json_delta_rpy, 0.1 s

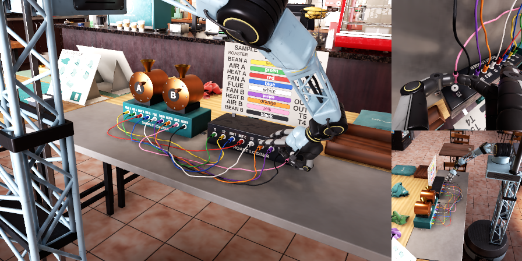R 655 -392 56, 35 54 -76, -8 83 55, 3, tips 0 -16 159, 30 106 171, 0 10 161, -30 95 176. Base. Camera -429 -820 586, 73 58 -36, 63 -78 3

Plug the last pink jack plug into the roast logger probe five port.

{"arm": {"grip": 0.00}}
